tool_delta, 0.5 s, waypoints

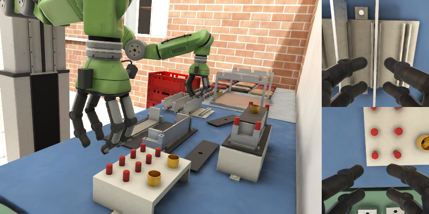R -93 188 416, 0 100 -1, 88 0 -48, 28, tips 18 -22 146, 18 22 147, -18 22 147, -18 -23 147. L 188 236 1124, 0 100 0, 88 0 -48, 21, tips 18 18 147, 18 -18 147, -18 -18 146, -18 18 147. Base. Camera 325, 2 27 96, 100 -8 0

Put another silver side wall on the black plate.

R500500500t500500500i500500500m500500500r500501500 L499499531499500500501i500499500m500500501r500501499 B500500500
